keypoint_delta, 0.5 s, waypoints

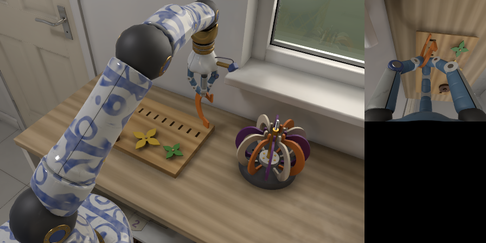R 49 625 813, 1 100 5, -84 3 -54, 1, tips 0 -11 146, 6 5 145, -4 5 144. Base. Camera 816, -1 68 73, 100 2 0

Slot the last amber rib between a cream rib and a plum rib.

R613500427507500514491501489t500521488i478485482m520486484 B500500500
